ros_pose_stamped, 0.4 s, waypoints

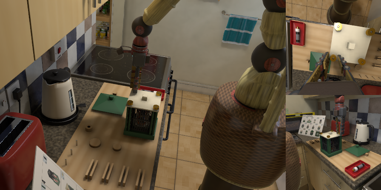R 525 110 1109, 1 0 -100, -45 89 -1, 30. Camera 115 1074 1738, 30 -79 -54, -90 -42 11
pose: {position: {x: 0.5254, y: 0.1097, z: 1.1093}, orientation: {x: -0.233, y: 0.972, z: -0.002, w: 0.003}}
gripper: {position: 0.0303}

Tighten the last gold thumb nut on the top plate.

pose: {position: {x: 0.5252, y: 0.1095, z: 1.1102}, orientation: {x: -0.622, y: 0.783, z: -0.001, w: 0.003}}
gripper: {position: 0.0302}
